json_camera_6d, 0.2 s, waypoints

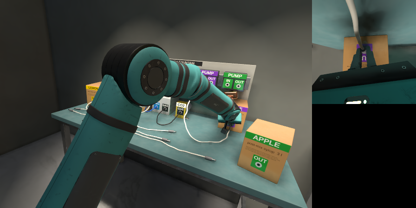R 432 113 906, 44 40 81, -87 -2 49, 13. Base. Camera 1198, 6 -95 -31
{"arm": {"position": [0.432, 0.113, 0.906], "rotation": [-0.211, 0.917, -0.339, -0.873, -0.022, 0.487], "gripper": 0.013}, "base": [0.000, 0.000, 0.000]}

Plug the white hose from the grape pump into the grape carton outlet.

{"arm": {"position": [0.438, 0.110, 0.920], "rotation": [-0.155, 0.931, -0.332, -0.861, 0.037, 0.507], "gripper": 0.000}, "base": [0.000, 0.000, -0.001]}
